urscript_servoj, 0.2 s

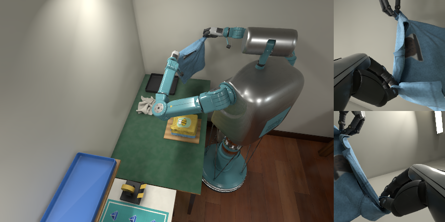R joints 87 53 -77 116 26 -33 30, 577 -122 484, 79 13 -59, 32 73 60, 0, tips 18 43 123, 23 57 126, 5 53 124. L joints 54 51 -43 115 48 -40 -3, 568 168 408, 67 -12 -73, -44 73 -53, 0, tips 16 -43 122, 22 -58 125, 5 -55 124. Torso joints 403. Base. Camera -353 736 1195, 55 -29 -78, -52 -85 -5
servoj([1.5154, 0.9311, -1.3480, 2.0318, 0.4524, -0.5694, 0.5311]) # right
rq_move(255) # right
set_thumb([0.018, 0.043, 0.123]) # right
set_index([0.023, 0.057, 0.126]) # right
set_middle([0.005, 0.053, 0.124]) # right
servoj([0.9350, 0.8955, -0.7546, 2.0069, 0.8328, -0.7008, -0.0441]) # left
rq_move(255) # left
set_thumb([0.016, -0.043, 0.122]) # left
set_index([0.022, -0.058, 0.125]) # left
set_middle([0.005, -0.055, 0.124]) # left
set_torso([0.403])
set_base([0.000, 0.000, 0.0000])

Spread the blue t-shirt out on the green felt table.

servoj([1.4763, 0.9240, -1.3255, 2.0150, 0.4561, -0.5607, 0.5061]) # right
set_thumb([0.020, 0.072, 0.107]) # right
set_index([0.019, 0.033, 0.114]) # right
set_middle([0.005, 0.044, 0.119]) # right
servoj([0.9211, 0.8847, -0.7598, 1.9848, 0.8315, -0.6877, -0.0584]) # left
set_thumb([0.017, -0.055, 0.117]) # left
set_index([0.021, -0.046, 0.121]) # left
set_middle([0.005, -0.054, 0.123]) # left
set_torso([0.426])
set_base([0.000, 0.000, 0.0002])
